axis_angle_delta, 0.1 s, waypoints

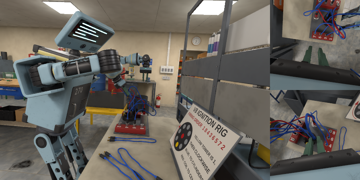R 392 98 271, 53 31 -79, 51 -86 0, 13. L 517 401 351, -1 -26 -96, -100 7 -1, 21. Base. Camera 512 -855 455, -7 98 -16, 100 8 5

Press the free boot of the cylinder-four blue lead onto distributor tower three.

right position: -1.3 5.5 -3.7; rotation: 0.35 -0.62 -0.70 6.3; gripper: 0.0
left position: 0.0 0.0 -0.1; rotation: -0.96 0.24 -0.14 0.6
base: 0.0 0.0 0.0
